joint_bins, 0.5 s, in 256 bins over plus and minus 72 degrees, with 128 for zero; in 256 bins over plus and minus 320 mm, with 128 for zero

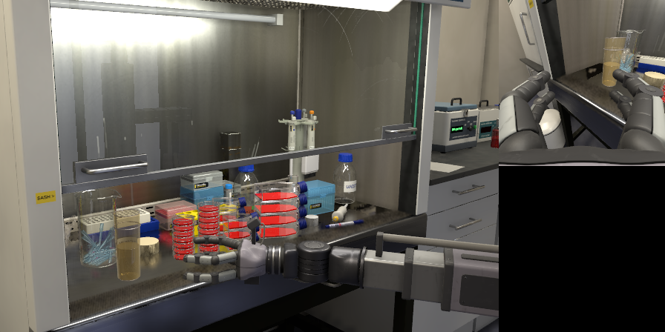R joints -31 51 59 90 -14 0, 727 481 894, 70 71 0, 71 -70 0, 92, tips 18 -54 147, 18 54 147, -18 54 147, -18 -54 147. Torso joints 565. Camera -147 1070 1296, 75 -63 -19, -64 -77 1

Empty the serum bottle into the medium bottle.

130 132 132 126 127 130 187 128 128 128 128 128 128 128 128 128 128 128 128 129
